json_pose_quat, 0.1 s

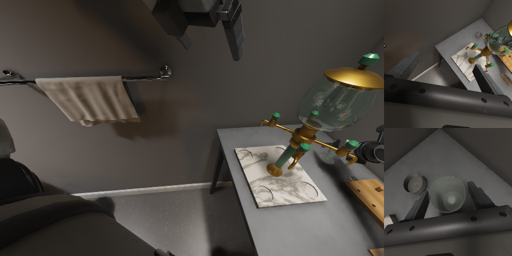R 686 -386 73, 71 0 -71, 0 -100 0, 78. L 391 127 457, 68 -20 -71, -29 -96 -1, 110. Base. Head 25 43. Camera 115 35 510, 66 31 -68, 42 -91 0
{"right": {"position": [0.686, -0.386, 0.073], "rotation": [0.001, -0.924, 0.000, -0.381], "gripper": 0.078}, "left": {"position": [0.391, 0.127, 0.457], "rotation": [0.054, 0.914, -0.138, 0.378], "gripper": 0.110}, "base": [0.000, 0.000, 0.000], "head": [0.435, 0.749]}

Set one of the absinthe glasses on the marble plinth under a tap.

{"right": {"position": [0.686, -0.385, 0.073], "rotation": [0.003, -0.923, 0.000, -0.385], "gripper": 0.049}}
